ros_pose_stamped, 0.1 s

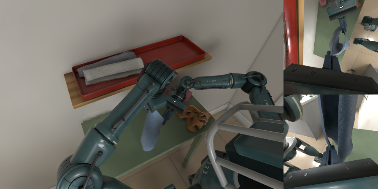R 386 51 179, -36 77 -53, 88 47 8, 3. L 391 135 351, 31 0 -95, -95 0 -31, 3. Base. Camera 53 316 836, 60 -29 -75, -44 -90 -1
right_pose: {position: {x: 0.3859, y: 0.0506, z: 0.1789}, orientation: {x: -0.432, y: -0.760, z: -0.279, w: 0.398}}
right_gripper: {position: 0.0030}
left_pose: {position: {x: 0.3905, y: 0.1347, z: 0.3511}, orientation: {x: -0.698, y: 0.699, z: -0.109, w: 0.109}}
left_gripper: {position: 0.0030}
base: {forward: 0.0000, left: 0.0000, turn_left: 0.000}

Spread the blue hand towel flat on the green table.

right_pose: {position: {x: 0.3840, y: 0.0463, z: 0.1811}, orientation: {x: -0.449, y: -0.756, z: -0.287, w: 0.381}}
right_gripper: {position: 0.0034}
left_pose: {position: {x: 0.3894, y: 0.1356, z: 0.3491}, orientation: {x: -0.697, y: 0.700, z: -0.109, w: 0.109}}
left_gripper: {position: 0.0035}
base: {forward: 0.0000, left: 0.0003, turn_left: 0.000}
